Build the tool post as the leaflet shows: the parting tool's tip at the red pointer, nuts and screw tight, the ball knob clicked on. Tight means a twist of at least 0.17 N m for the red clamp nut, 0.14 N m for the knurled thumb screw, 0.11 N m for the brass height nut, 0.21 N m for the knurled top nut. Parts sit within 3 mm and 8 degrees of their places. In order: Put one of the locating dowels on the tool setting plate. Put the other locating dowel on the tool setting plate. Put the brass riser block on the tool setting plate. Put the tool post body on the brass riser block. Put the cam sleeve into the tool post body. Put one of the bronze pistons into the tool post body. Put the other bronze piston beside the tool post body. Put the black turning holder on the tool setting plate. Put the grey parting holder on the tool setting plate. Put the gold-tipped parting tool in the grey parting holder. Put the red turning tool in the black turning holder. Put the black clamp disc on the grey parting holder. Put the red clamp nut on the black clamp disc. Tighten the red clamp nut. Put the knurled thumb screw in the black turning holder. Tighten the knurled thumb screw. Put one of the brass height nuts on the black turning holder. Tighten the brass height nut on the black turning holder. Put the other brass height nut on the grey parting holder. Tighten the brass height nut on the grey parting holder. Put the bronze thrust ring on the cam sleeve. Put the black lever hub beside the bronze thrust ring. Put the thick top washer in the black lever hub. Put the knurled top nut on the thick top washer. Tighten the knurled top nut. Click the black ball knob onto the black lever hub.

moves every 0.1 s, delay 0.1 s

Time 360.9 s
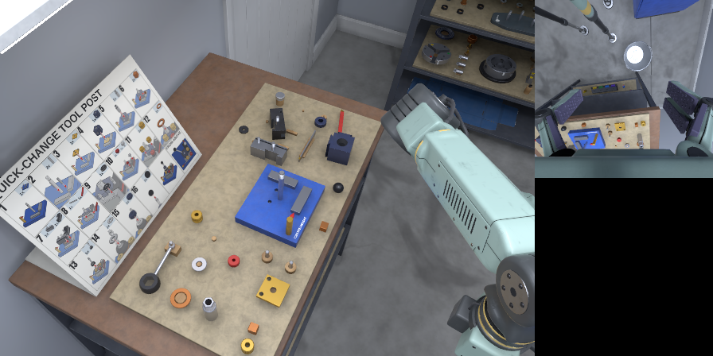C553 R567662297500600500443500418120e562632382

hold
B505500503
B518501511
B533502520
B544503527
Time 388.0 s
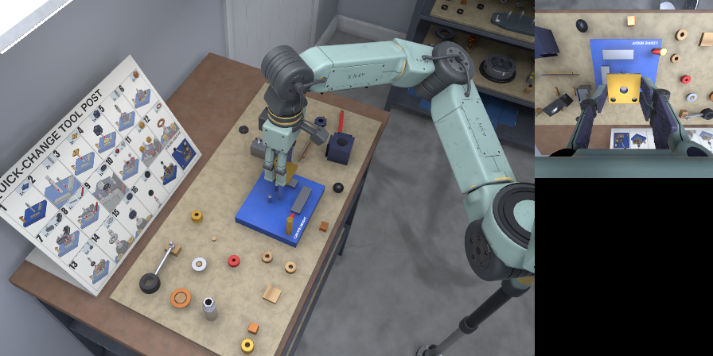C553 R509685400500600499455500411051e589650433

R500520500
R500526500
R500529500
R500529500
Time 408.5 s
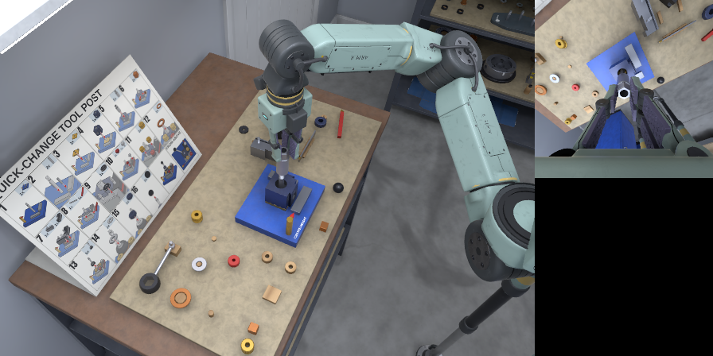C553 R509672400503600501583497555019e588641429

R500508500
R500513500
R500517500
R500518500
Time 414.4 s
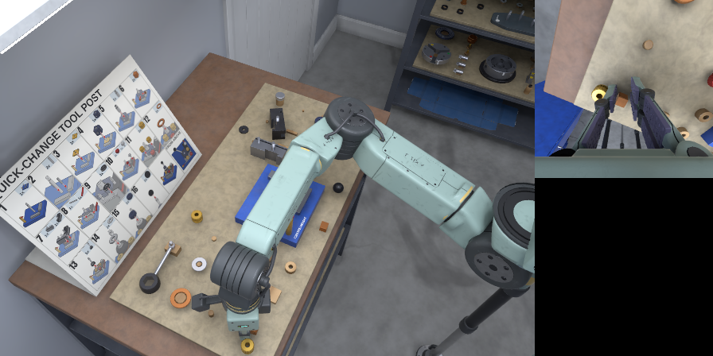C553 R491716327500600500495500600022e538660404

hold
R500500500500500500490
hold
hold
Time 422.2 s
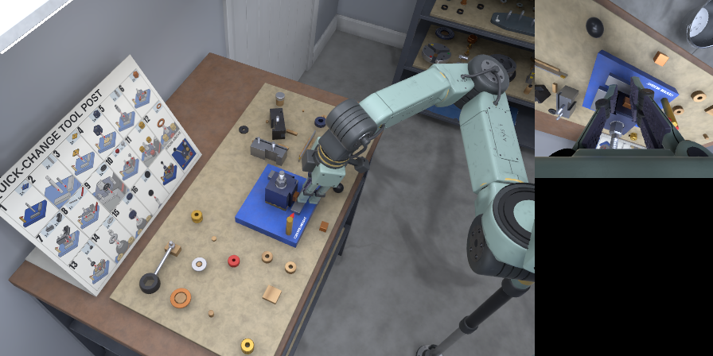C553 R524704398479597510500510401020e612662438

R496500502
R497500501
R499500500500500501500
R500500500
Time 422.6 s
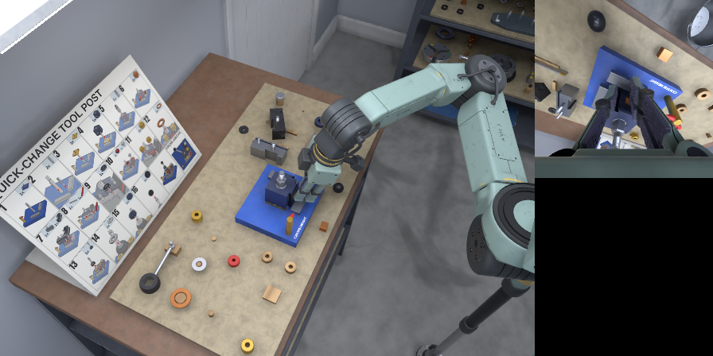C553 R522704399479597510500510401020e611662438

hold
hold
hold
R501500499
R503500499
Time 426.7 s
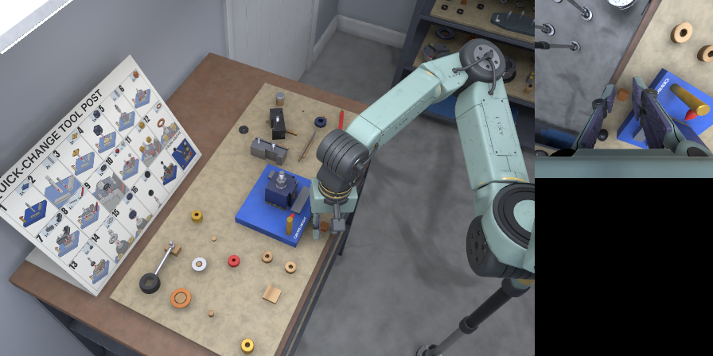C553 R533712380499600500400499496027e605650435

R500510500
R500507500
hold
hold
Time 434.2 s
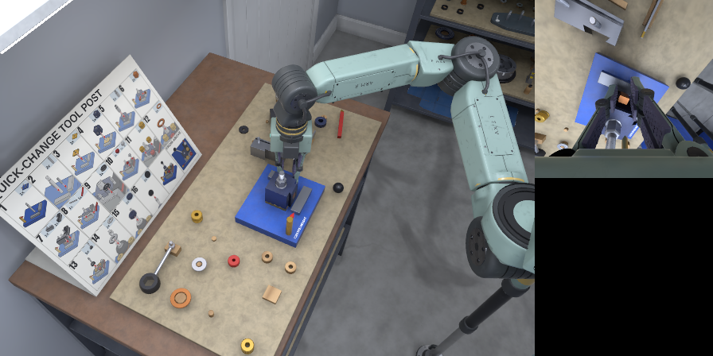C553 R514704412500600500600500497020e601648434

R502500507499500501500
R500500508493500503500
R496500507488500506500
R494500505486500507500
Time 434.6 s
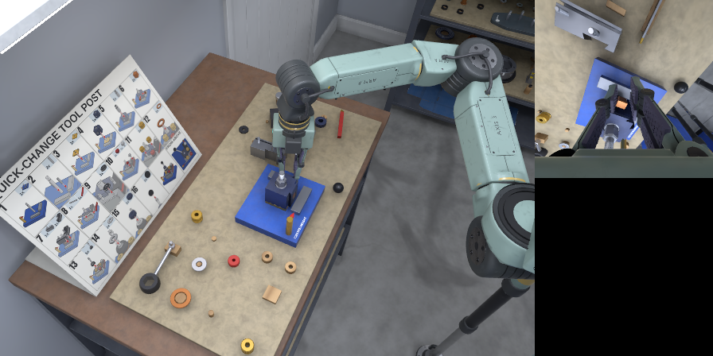C553 R514704415498600496600502497020e604650435

R494499503487500506500
R495500499492500503500
R497501496
R497500494
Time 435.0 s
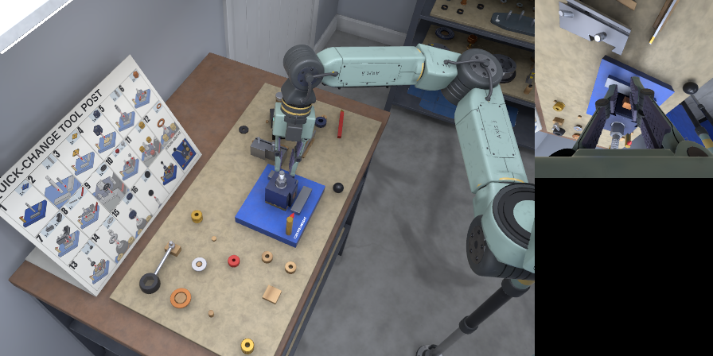C553 R512704416490597478599510496020e607658438

R498500495
R498500496
R499500497
hold
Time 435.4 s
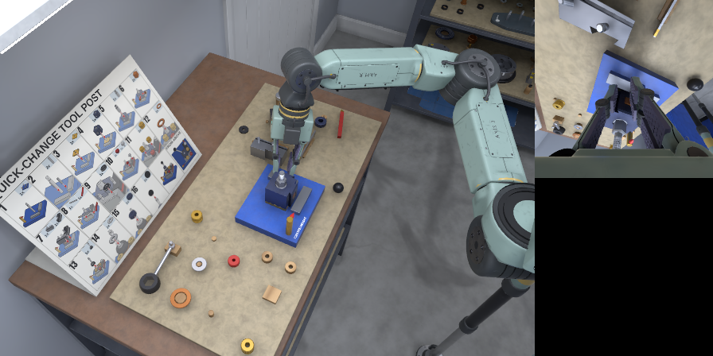C553 R511704414490597478599510496020e606658437

hold
hold
R500500502
R501500503
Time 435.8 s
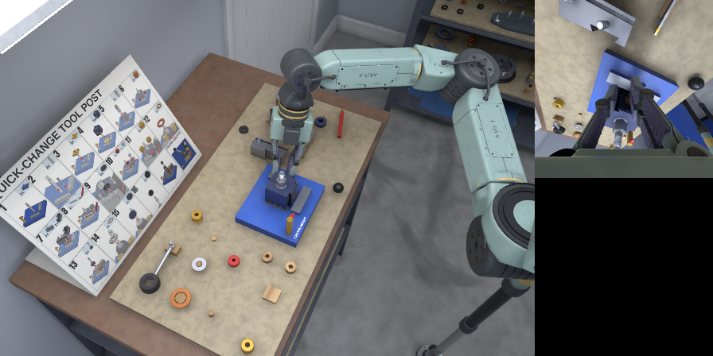C553 R511704414490597478599510496020e606658437

R503500506
R504500507
R503500506
R502500504
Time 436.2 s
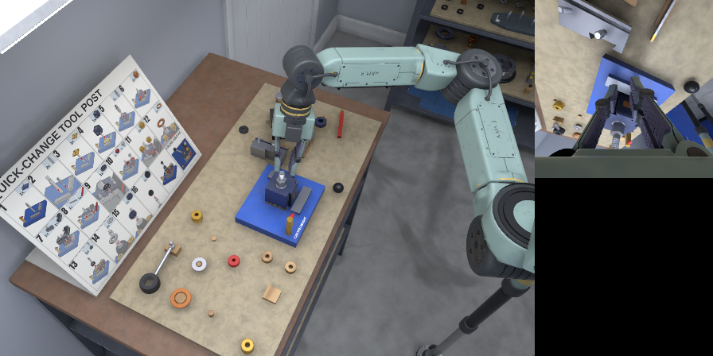C553 R512704416490597478599510496020e607658438

R501500503
hold
hold
hold
R499498505501494501540
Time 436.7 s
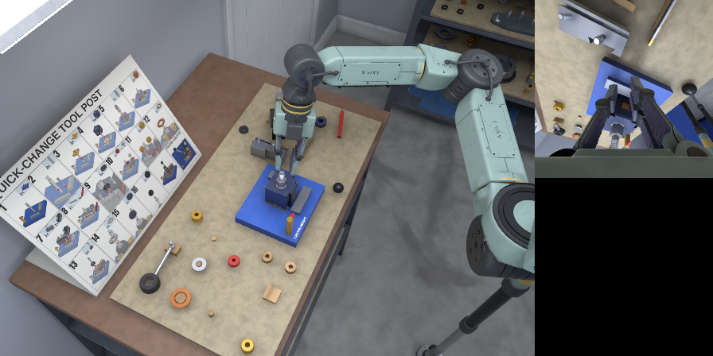C553 R512704417490597478599510496020e608658438

R498495512502486501540
R498492521503476501540
R497489528505468502540
R497487531506465503540
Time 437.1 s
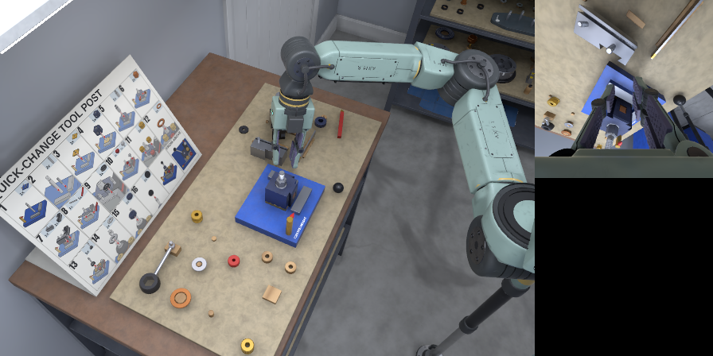C553 R512702423493598479598511517033e605659438

R497487533506463503540e487492497
R496487534506462502540e486486495
R496487534507462502533
R496486533507462503500
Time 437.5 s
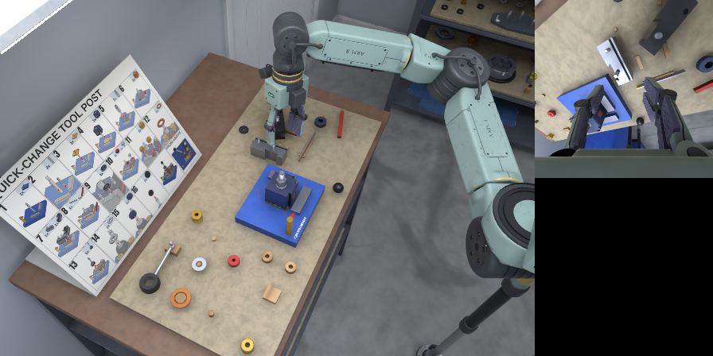C553 R511696437499599485574511566068e599656437

R497487533507462503500
R497488533507464502500
R496491531506466502500
R496501525505472502500
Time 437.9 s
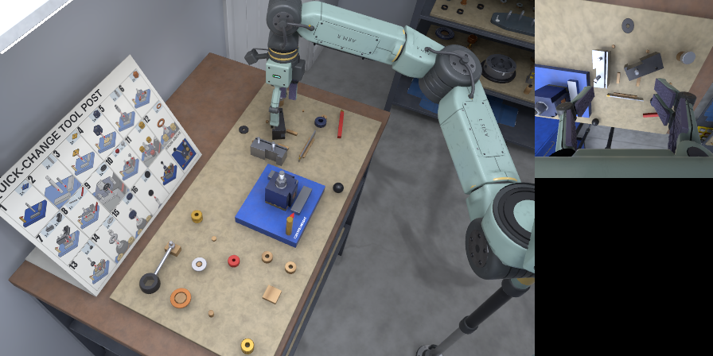C553 R510691451501600495526505596092e594654435

R498513519504479502500
R499526510503488501500
R499535504501495501500
R500532502
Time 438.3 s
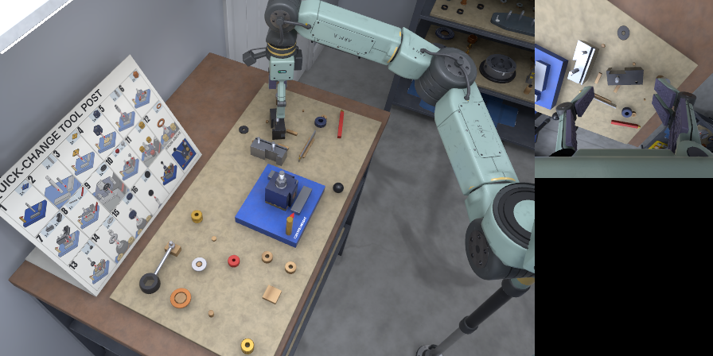C553 R509696460500600500494500600092e593657436

R500525501
R500514499
R500506499
hold
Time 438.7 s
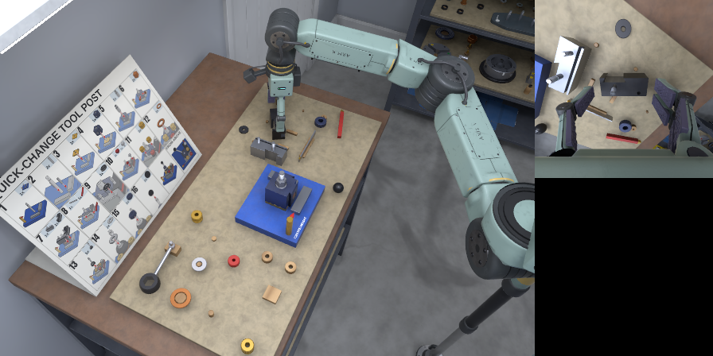C553 R509707460500600500492500600092e595662438

hold
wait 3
R500503500
R500506501
R500510501
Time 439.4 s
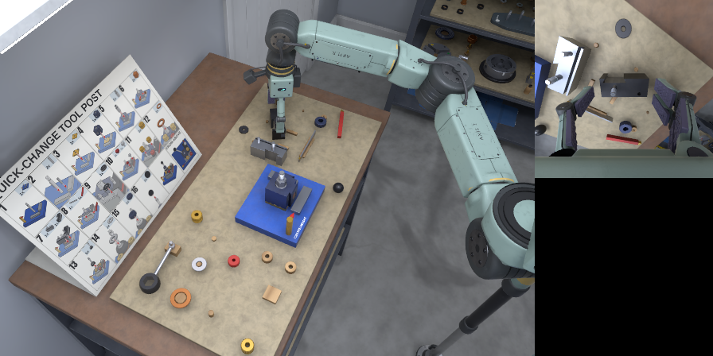C553 R509707460499600500493500600092e595663438

R500512500
R500511500
R500508500
hold
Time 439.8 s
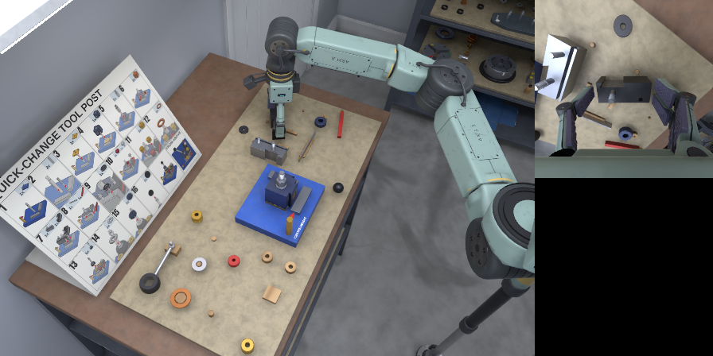C553 R509712460499600500493500600092e596665438

hold
R500500501501500500479
hold
hold
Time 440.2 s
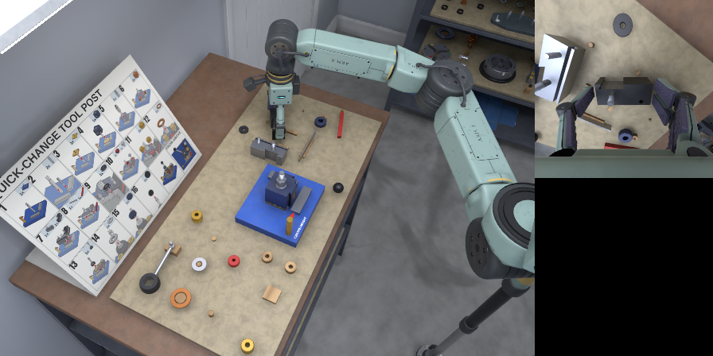C553 R509713460499600501493499600092e596665438

hold
hold
hold
hold
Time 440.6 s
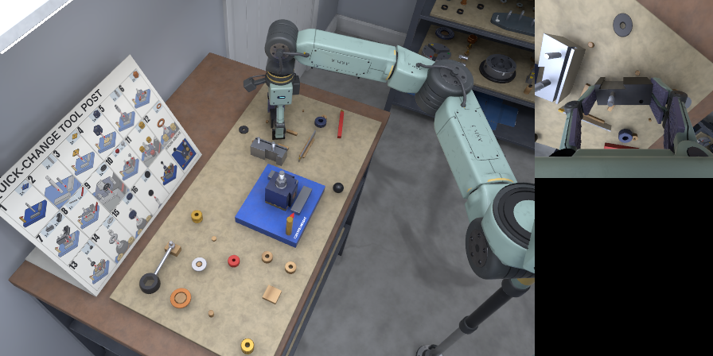C553 R509713460499600501493499600080e596665438

hold
hold
hold
R500493500
R500485500
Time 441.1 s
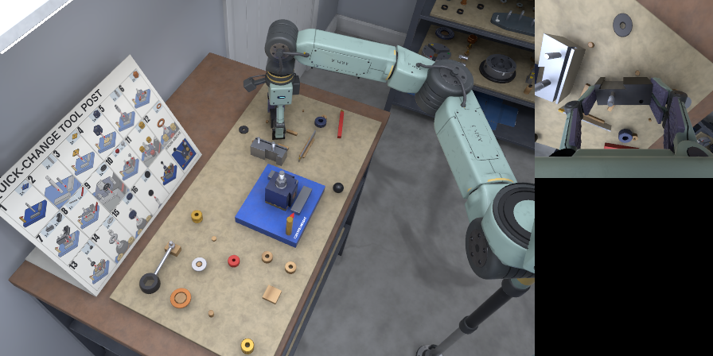C553 R509713460499600501493499600080e596665438

R500471500500500500500
R500459499
R500458495500497500500
R501463489500493500500
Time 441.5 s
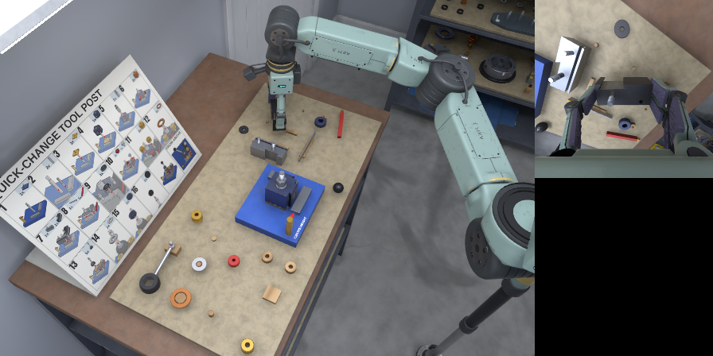C553 R509702460500600500493500600080e594660437

R501473480500488500500e503480495
R502482469500481500500e507482496
R503491459500475500500e508491499
R503496452500470500500e507497500
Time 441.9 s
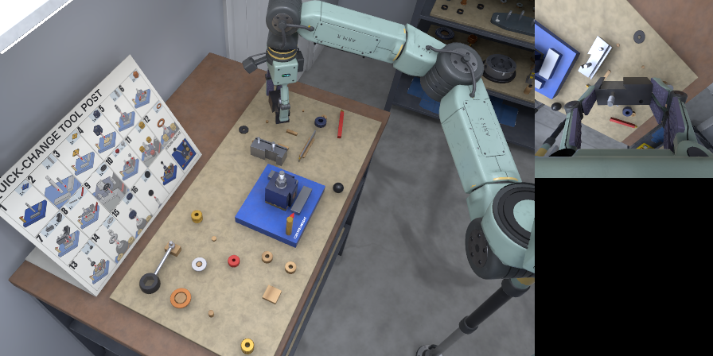C553 R509691452499600501475499597080e595652435

R503498449499469500500
R503499448499469499500
R503499447499468499500
R503500450499469500500
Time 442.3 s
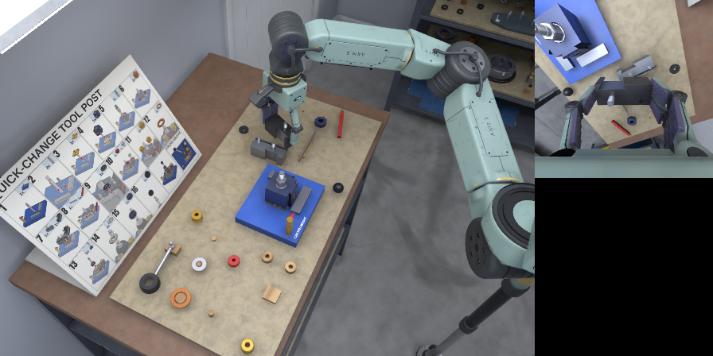C553 R510690427500600501430499571080e597652435

R502500461499476500500
R501501475500484500500e496496498
R500501487500492500500e500491497
Re503489497
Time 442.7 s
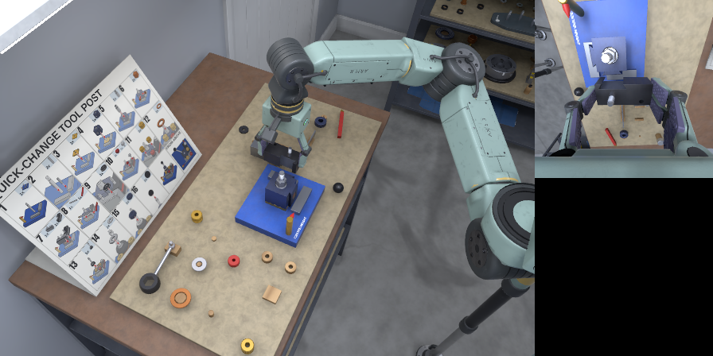C553 R510691413499600500411499546080e595652435

R500499500499500500500
hold
hold
hold
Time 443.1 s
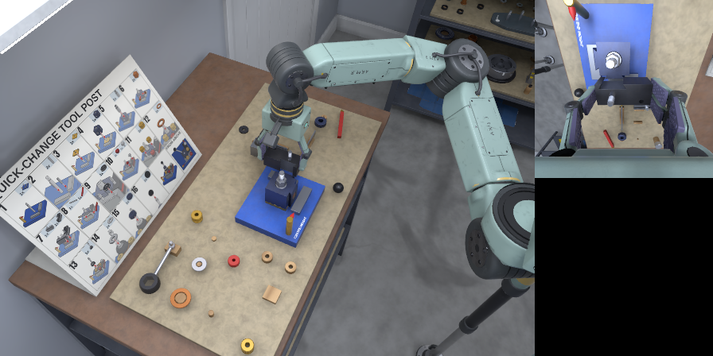C553 R510692412500600500410500545080e596649434

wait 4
R501499499
R500501499
R500502500
R500502500
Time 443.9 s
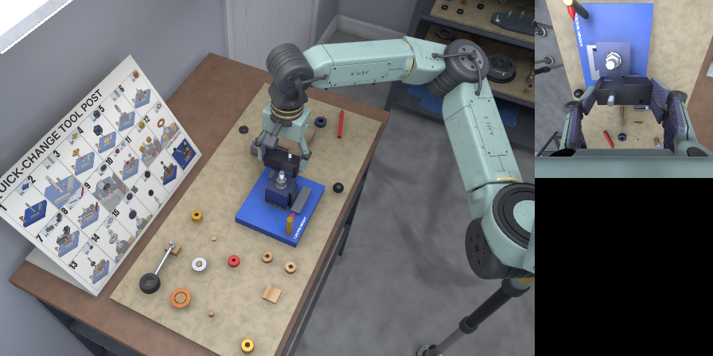C553 R510693412500600500411500545080e596650434

R500501500
hold
hold
hold
R501501500
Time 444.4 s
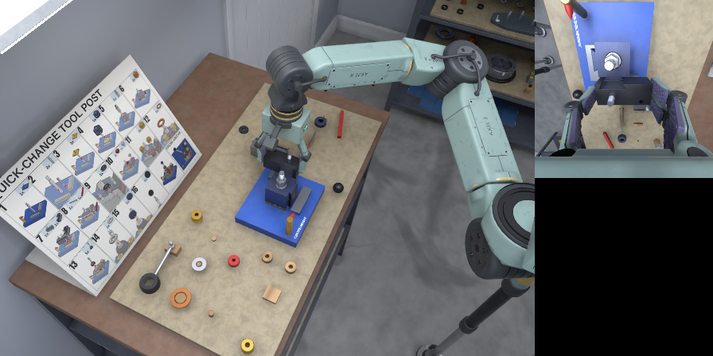C553 R510694412500600500411500545080e596650435

R501505500
R500510500
R500515499
R500517499
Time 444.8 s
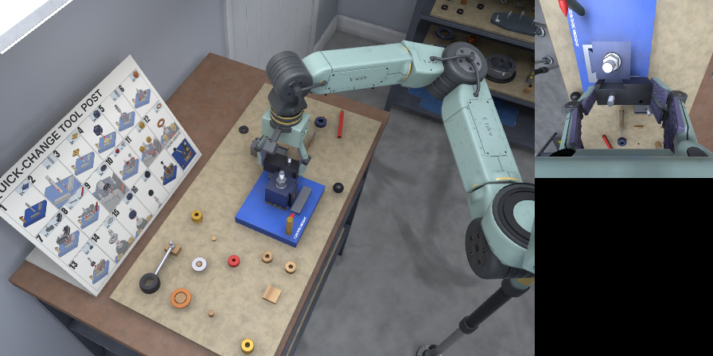C553 R510698412500600500411500545080e596652435

R500516500
R501510500
R501505500
hold
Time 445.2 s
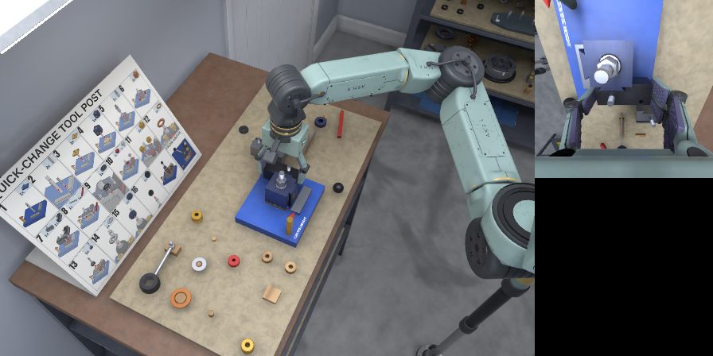C553 R510704412500600500411500545080e597655436

hold
R500500500500500500510
R500500500500500500506
hold
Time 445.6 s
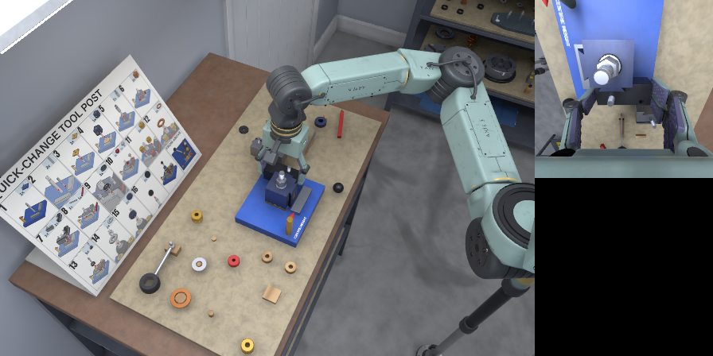C553 R510705412499600500411499545081e597655436

hold
hold
hold
R500495500
R500489501
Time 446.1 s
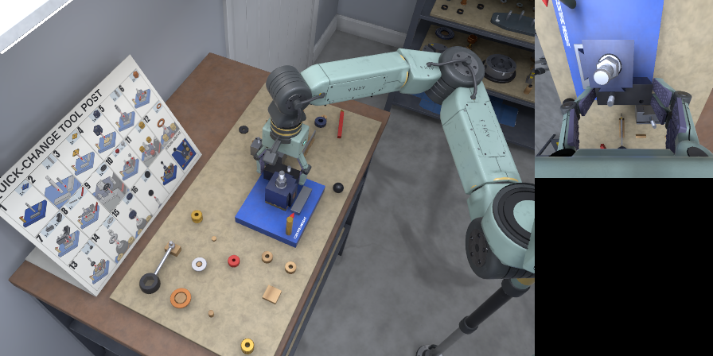C553 R510704412500600500411500545086e597655436

R499482503
R497480509500500500512
R494489522
R490500535500499500500
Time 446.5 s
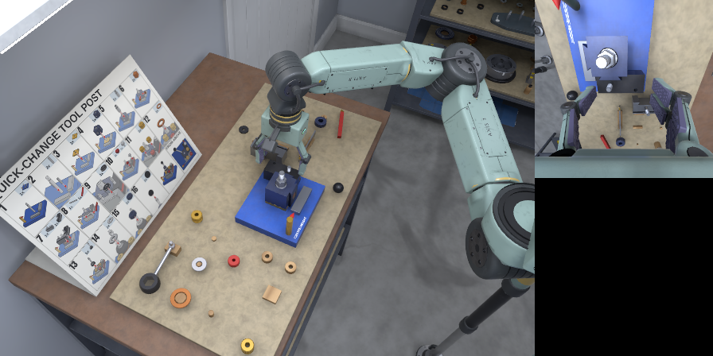C553 R509697415499600500411499545087e596653435

R487509544
R487512545501499500500
R490515536
R493517524
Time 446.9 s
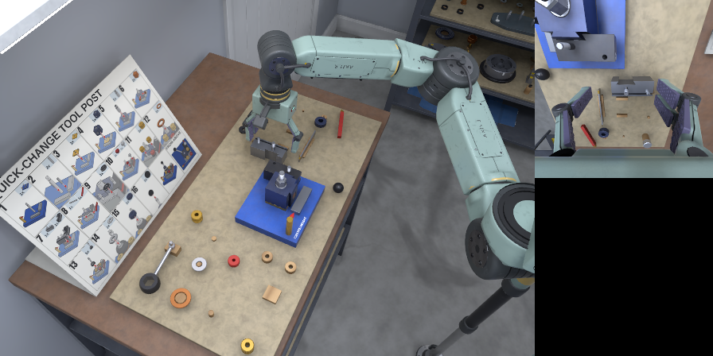C553 R505701433500600500410500543098e594655436

R496515511
R499512503
R500508500
R500504500
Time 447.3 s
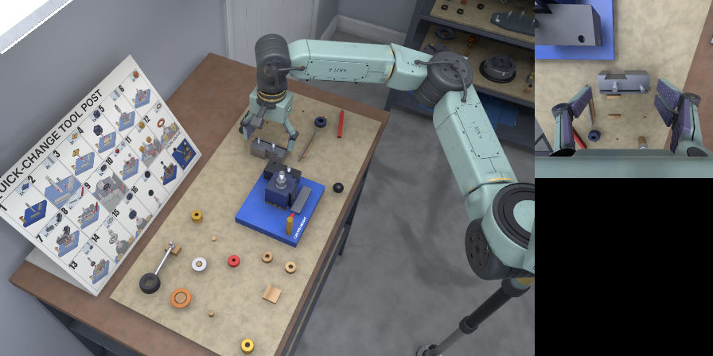C553 R503707438500600500410500543098e593659436

hold
hold
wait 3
R500503500
R500506500
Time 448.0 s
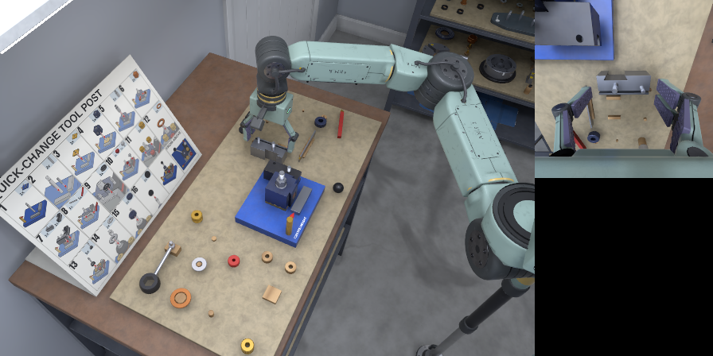C553 R503707438499600500410499543098e593659437

R500510500
R500513500
R500512500
R500507500
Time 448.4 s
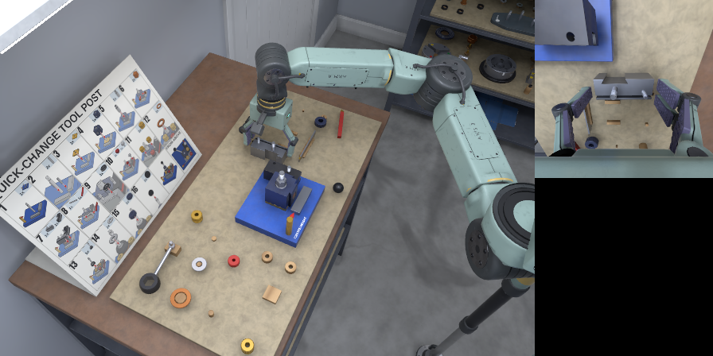C553 R503712438500600500410499543098e593661437

R501503500
hold
hold
R499500500500500500479
hold
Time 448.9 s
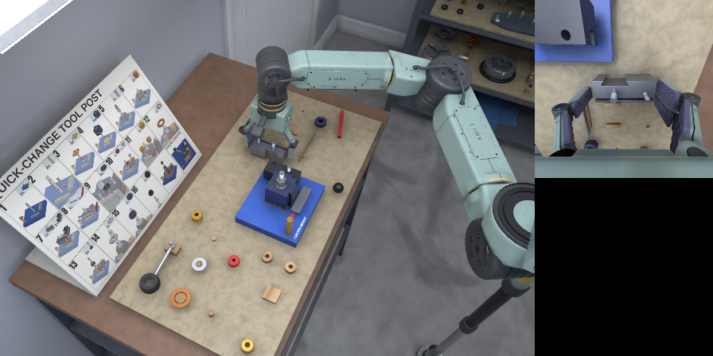C553 R504713438499600500410499543098e594662437

R500500500
hold
hold
hold
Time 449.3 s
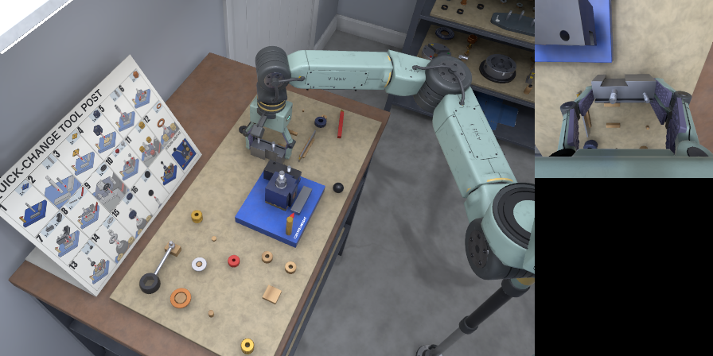C553 R503713438499600500410499543086e594662437

hold
hold
hold
hold
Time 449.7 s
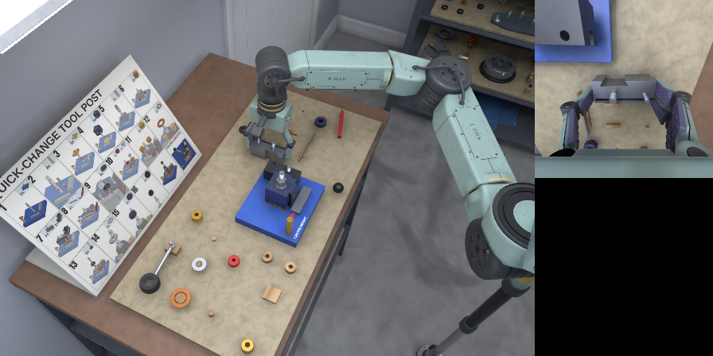C553 R503713438499600500410499543086e594662437

R500493500
R501484500
R501470497500503500500
R503460493500508500500
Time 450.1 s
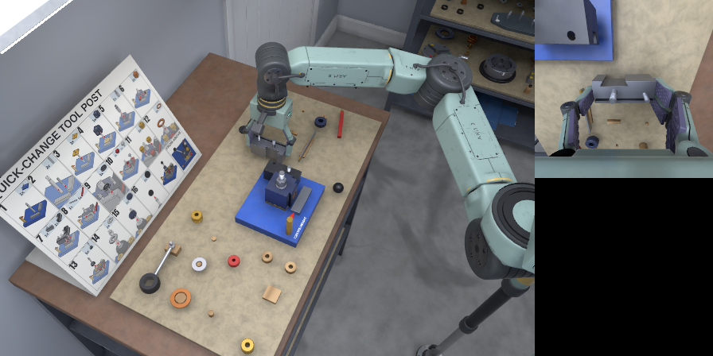C553 R504709438500600500410500544086e594661437

R507460484500518500500
R511464476500528500500
R515467470500533500500
R515468468500535500500
